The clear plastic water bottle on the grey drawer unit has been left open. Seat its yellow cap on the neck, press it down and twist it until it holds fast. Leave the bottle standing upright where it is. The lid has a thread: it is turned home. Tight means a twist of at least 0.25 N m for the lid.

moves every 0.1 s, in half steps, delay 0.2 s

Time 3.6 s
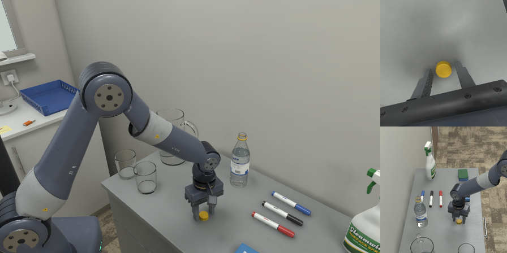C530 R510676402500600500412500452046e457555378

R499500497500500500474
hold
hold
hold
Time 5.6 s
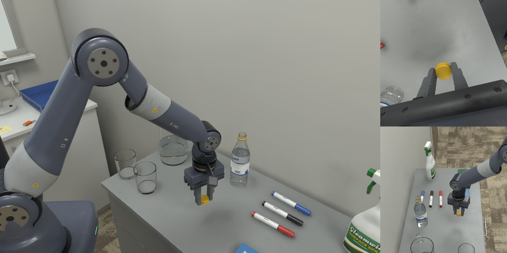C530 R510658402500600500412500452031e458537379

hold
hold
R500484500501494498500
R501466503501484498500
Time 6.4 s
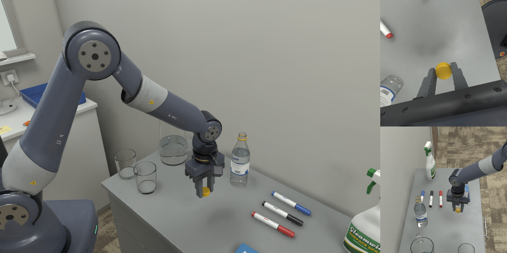C530 R511649403500600500422500438031e454535377

R538406551500444500500
R545416559502444501500
R551428569502444501500
R557440576500444500500
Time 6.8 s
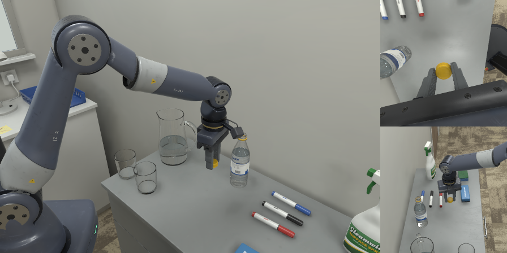C530 R520626414500600500458500409031e451533379

R562458583500442500500
R564472584500444500500
R556488573501454498500
R545496559503464499500
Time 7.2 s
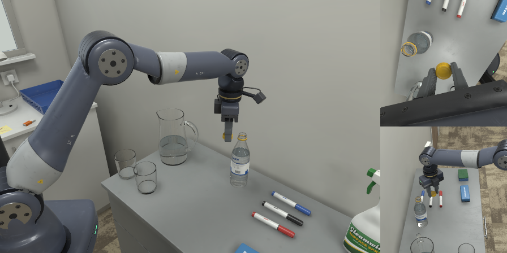C530 R532617430500600500495500400031e458541386

R530502539503474499500
R516502521501484498500
R505500509
hold
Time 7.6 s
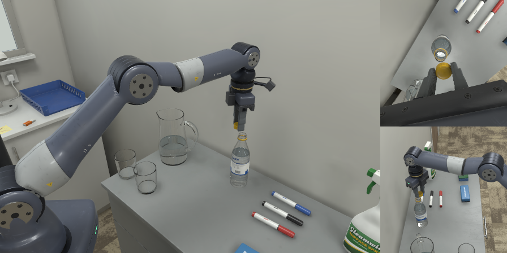C530 R540616441500600500520500402031e468557395

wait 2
R499498497
hold
R504502497
R511510496
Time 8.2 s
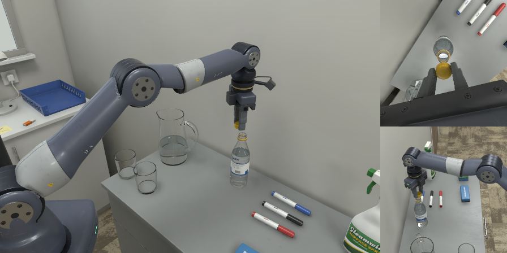C530 R541616442501600500521500402031e469559397

R514518498
R512520497
R507518499
R501514498
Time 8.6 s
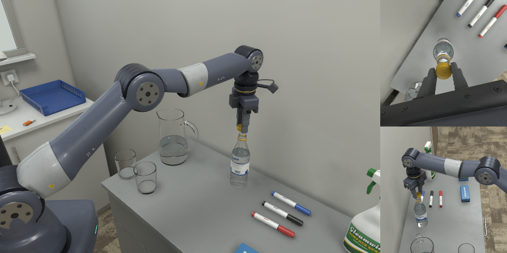C530 R544620442501600500521500402031e471563397

R498510499
R497506496
R497506496
R497506496
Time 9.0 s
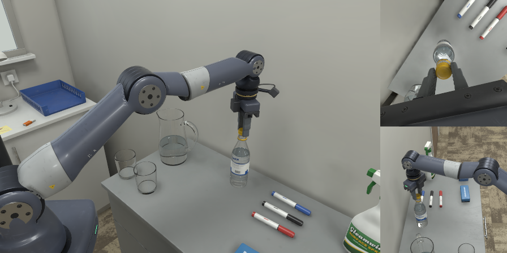C530 R544623442501600500521500402031e472563397

R498508499
R498508499
R496508498
hold
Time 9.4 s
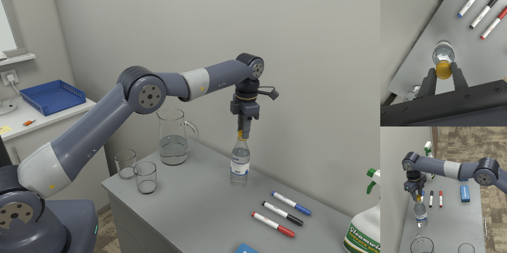C530 R544625442501600500521500402031e472564397

hold
hold
R499506497499516502500
R499510497499542502500
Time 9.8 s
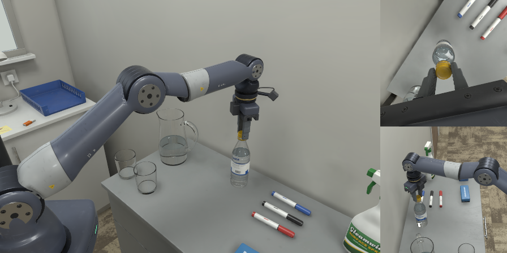C530 R544625442501600500521500402031e472563397

R497516496502568501500
R497520496500584500500
R496524498499592502500
R496526498499592502500
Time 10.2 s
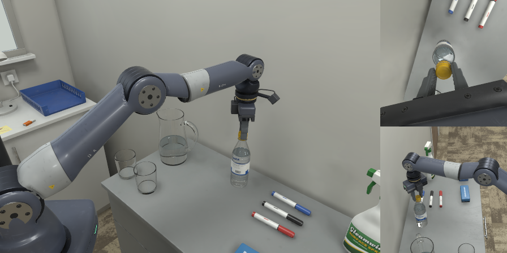C530 R544625442501600500484501401031e472564397

R496526498501592503500
R496526498499594502500
R496528498499594502500
R496528498501594503500
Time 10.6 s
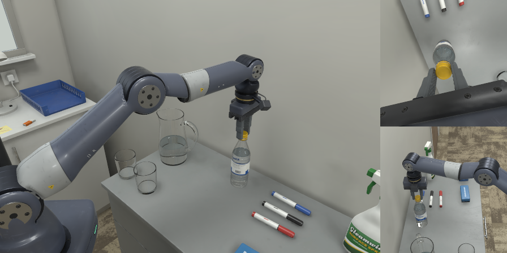C530 R545625442501600501426501433031e472564397

R496528498501594503500
R496528498498594504500
R496528498498592504500
R496528498501594503500
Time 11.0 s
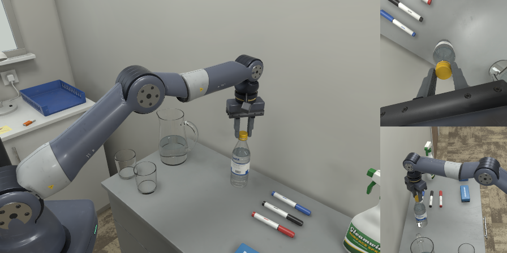C530 R544625442502600501400502496031e472563397

R496528498501594503500
R496528498500594504500
R496528498498594504500
R497528496498594504500
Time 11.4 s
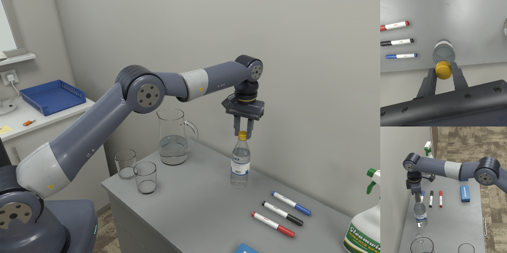C530 R544625442502600501426501567031e471563397

R499528497500594504500
R499530497501594503500
R499528497499594502500
R499528497498594504500
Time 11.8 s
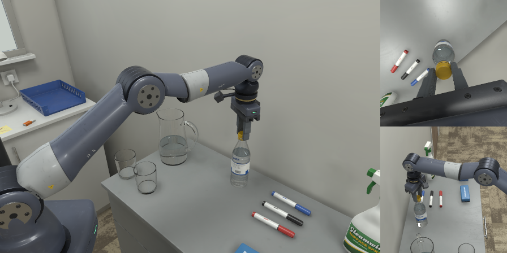C530 R544626442502600501486500599031e472563397

R497528496501596503500
R497528496501592503500
R497528496500584504500
R497530496498576504500
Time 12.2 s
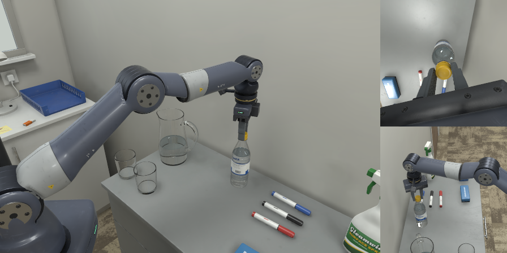C530 R544626442502600501552498585031e471563397

R497530496498562504500
R497528496498550504500
R497528496499542502500
R497530496499532502500
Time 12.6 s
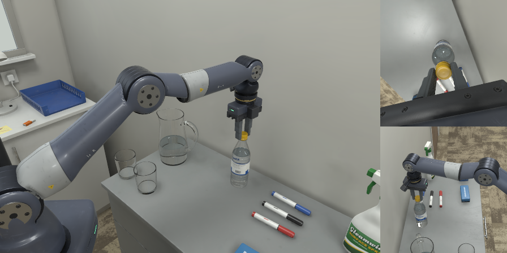C530 R544626442502600501585498552031e472564398

R497530496498522504500
R497528496500514504500
R497528496501508503500
R497528496499508502500
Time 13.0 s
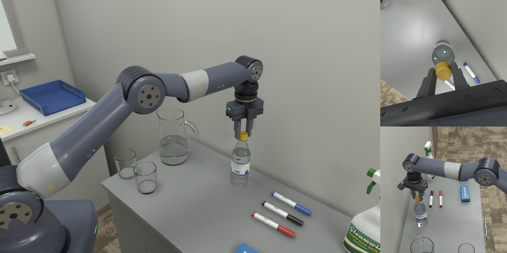C530 R544626442502600500592498538031e472564397

R497528496498508504500
R497528496498506504500
R497530496498506504500
R497530496498506504500
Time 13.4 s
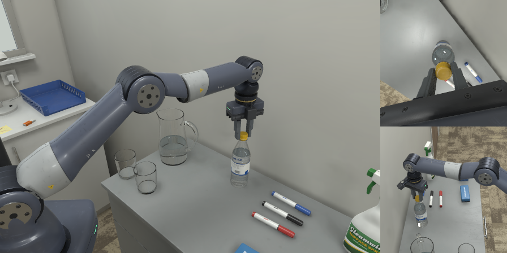C530 R544626442502600501594498534031e472563397

R497530496499506502500
hold
R497528496498504504500
R496528498498504504500
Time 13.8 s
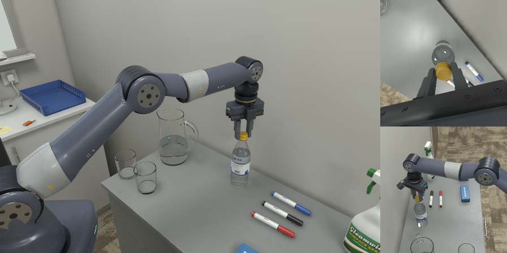C530 R544626442502600501595498531031e472563397

hold
hold
R497514496
R497504496
R497500496
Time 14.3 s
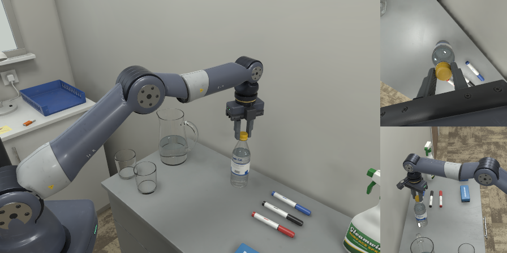C530 R544626442502600501595498530031e472563397

R497498496499502502510
hold
hold
R498496499
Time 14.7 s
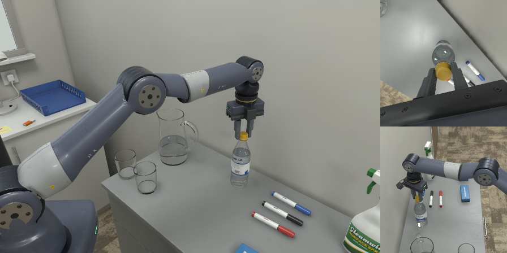C530 R544626442501600500596499529034e472564397

R498496499
R497486496
R497476496499500502500
R497476496498500504500
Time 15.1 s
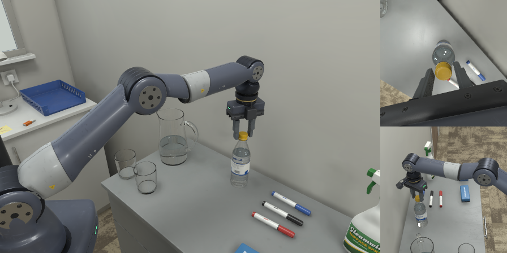C530 R544626442500600500596500529041e472564397

R499484497
hold
R497496496
hold
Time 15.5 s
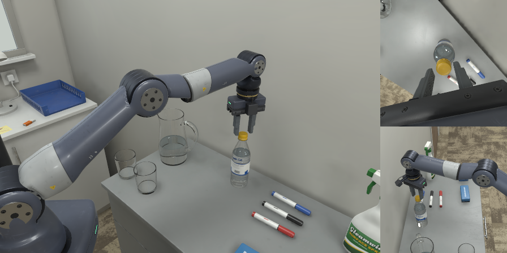C530 R544622442499600499596502529041e473566398

R497498496500500500495
hold
hold
R498498499
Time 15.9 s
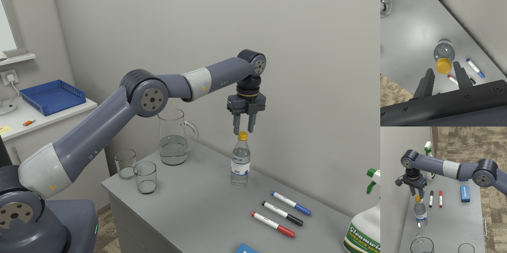C530 R544622442498600499596502529037e473566398

R498498499500500500482
hold
hold
hold
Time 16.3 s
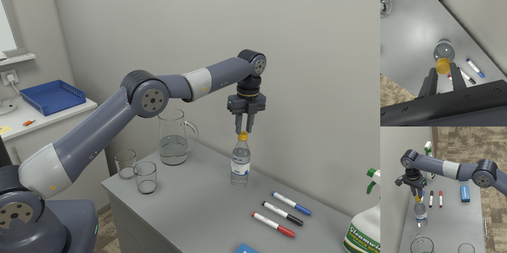C530 R544622442498600499596502529023e473566398

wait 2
R499502497
R499508497
R498512499
R496514498
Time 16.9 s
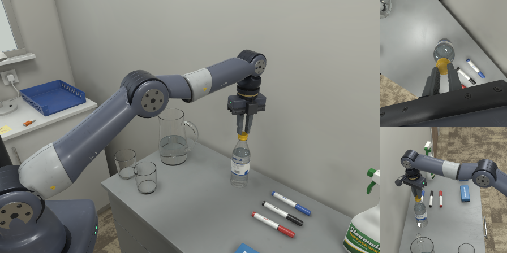C530 R545622442498600499596502529018e473566398

R496520498
R496526498
R496530498
R496536498
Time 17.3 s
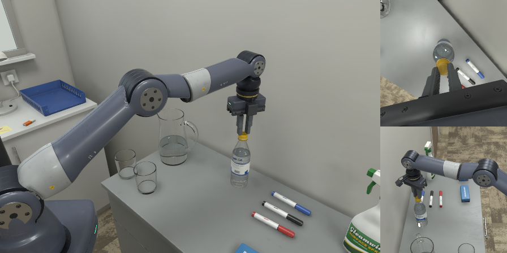C530 R545622442500600500596500529018e473565398

R496542498
R496544498
R496546498
R496548498
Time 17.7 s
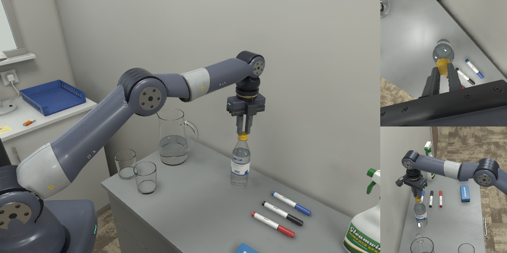C530 R545622442501600500596499529018e472565398

hold
R496548498497502505500
R496548498497506505500
R496548498497510505500
R496548498497512505500
R496548498497510505500
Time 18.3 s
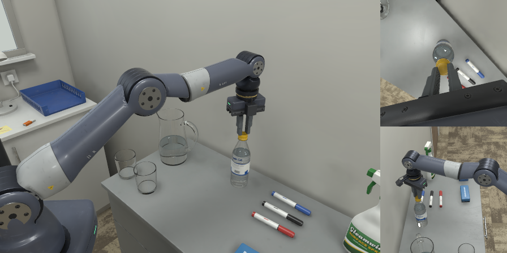C530 R545622442501600500596499527018e472565398

R496548498497508505500
R502502501500500500500
hold
hold
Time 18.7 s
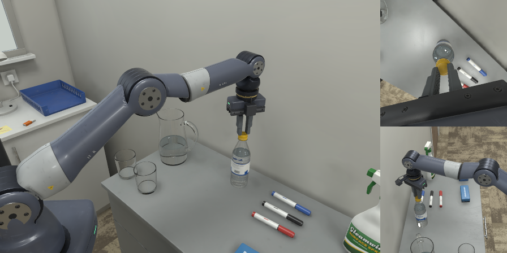C530 R544622442500600500598500522018e472565398

hold
R499502497
hold
R499498497
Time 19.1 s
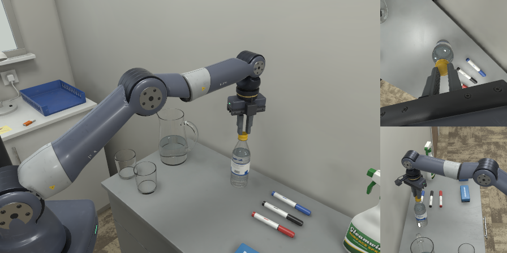C530 R545622442501600500597499523018e472565398

R499490497500500500514
R494478495
R486468489500500500528
R473458483
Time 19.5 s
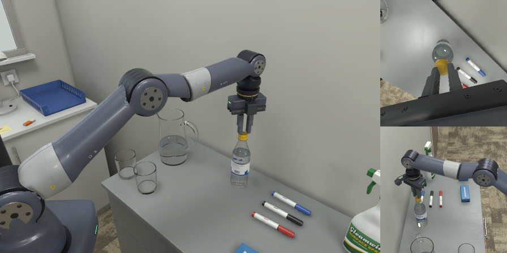C530 R545621442500600500597500523023e472565398

R465452476500500500525
R456450472
R449454467500500500515
R455464469
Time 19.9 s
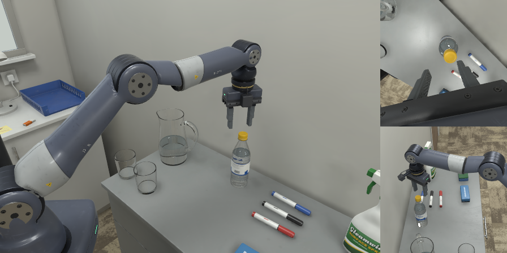C530 R538611437500600500597500523062e465552393

R465474476
R478486485
hold
hold
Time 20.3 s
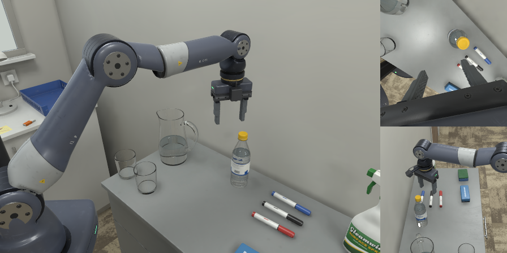C530 R530605433500600500597500523070e458542388

hold
hold
hold
hold
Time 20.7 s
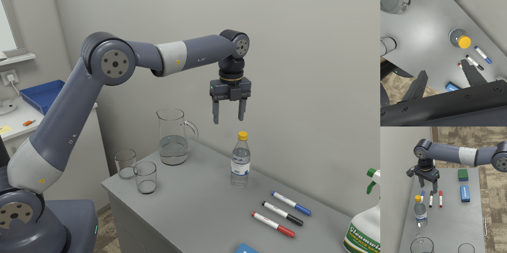C530 R530605433500600500597500523070e458542388

hold
hold
hold
hold
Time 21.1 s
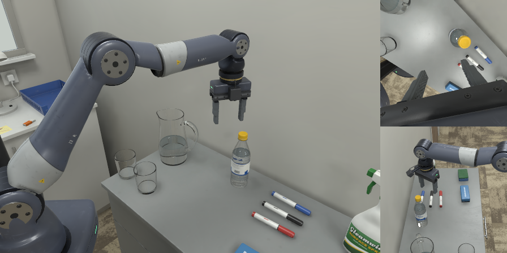C530 R530605433500600500597500523070e458542388

hold
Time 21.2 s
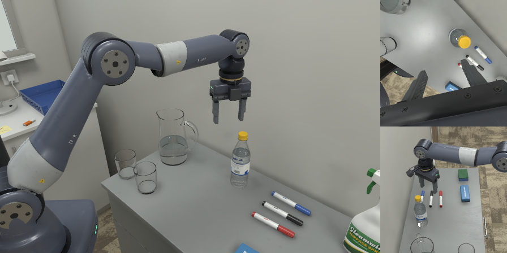C530 R530605433500600500597500523070e458542388

hold
hold
R497498496
done
